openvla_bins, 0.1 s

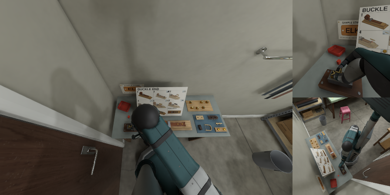R -124 238 811, -68 33 65, 6 -86 50, 8, tips 16 31 125, 15 63 126, 6 45 64. Base. Head 55 60. Camera 904, 0 -50 -87

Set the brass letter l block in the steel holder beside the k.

128 129 130 128 128 128 0 128 128 128 128 128 128 128 128 128 128 128 128 128 128
